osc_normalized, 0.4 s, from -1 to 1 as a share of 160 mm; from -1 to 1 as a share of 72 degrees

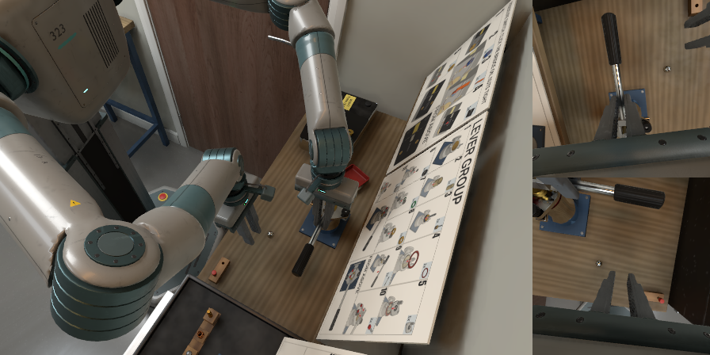R 522 -155 103, 22 -5 -97, -20 -98 0, 24. L 681 -83 128, 9 -9 -99, -97 20 -10, 13. Base. Camera 661 -497 903, -16 54 -83, 96 29 0

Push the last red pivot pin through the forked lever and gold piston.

[-0.170, -0.362, -0.057, 0.051, 0.220, 0.002, 0.62, 0.001, -0.002, -0.001, 0.000, 0.000, 0.000, 1.00, 0.000, 0.000, 0.000]
